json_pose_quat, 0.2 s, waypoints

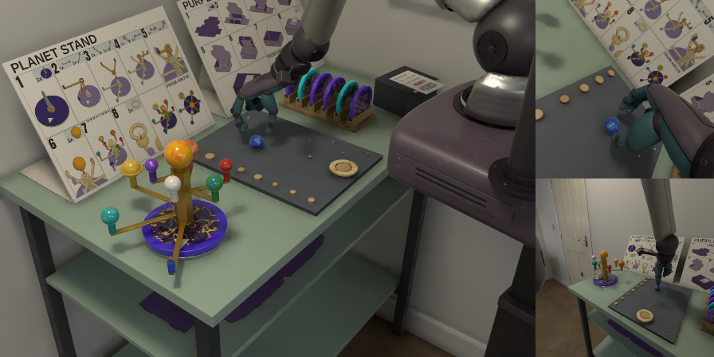R 607 -7 64, 0 -1 -100, 87 49 0, 43, tips 15 18 125, 24 76 126, 6 76 125, -10 40 66, -22 39 59. Base. Camera -308 833 764, 60 -57 -56, -69 -72 0
{"arm": {"position": [0.607, -0.007, 0.064], "rotation": [0.003, 0.506, 0.863, -0.001], "gripper": 0.043, "thumb": [0.015, 0.018, 0.125], "index": [0.024, 0.076, 0.126], "middle": [0.006, 0.076, 0.125], "ring": [-0.010, 0.040, 0.066], "little": [-0.022, 0.039, 0.059]}, "base": [0.000, 0.000, 0.000]}

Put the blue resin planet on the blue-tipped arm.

{"arm": {"position": [0.607, -0.006, 0.063], "rotation": [0.000, 0.508, 0.861, 0.001], "thumb": [0.015, 0.017, 0.125], "index": [0.024, 0.077, 0.126], "ring": [-0.010, 0.041, 0.066]}}
